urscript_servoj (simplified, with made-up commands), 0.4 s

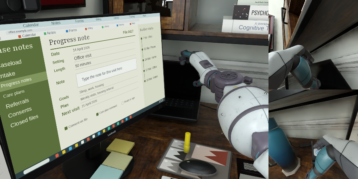R joints -26 26 -20 144 -25 -59 96, 347 -140 130, 42 46 -78, 74 -68 0, 119, tips 21 -14 152, 30 130 154, 6 130 155. L joints 23 29 -25 99 -48 -21 92, 791 194 214, 81 -23 -54, -58 -13 -81, 75, tips 21 -10 153, 30 -106 155, 6 -106 155. Torso joints 554. Camera 44 820 490, 84 -42 -35, -44 -90 1
right: servoj([-0.4621, 0.4610, -0.3445, 2.5060, -0.4309, -1.0218, 1.6702])
right: rq_move(0)
right: set_thumb([0.021, -0.014, 0.152])
right: set_index([0.030, 0.130, 0.154])
right: set_middle([0.006, 0.130, 0.155])
left: servoj([0.4082, 0.5122, -0.4450, 1.7230, -0.8294, -0.3637, 1.6043])
left: rq_move(94)
left: set_thumb([0.021, -0.010, 0.153])
left: set_index([0.030, -0.106, 0.155])
left: set_middle([0.006, -0.106, 0.155])
set_torso([0.554])

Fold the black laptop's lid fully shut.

left: servoj([0.4169, 0.4990, -0.4335, 1.7010, -0.8605, -0.3127, 1.6107])
left: rq_move(93)
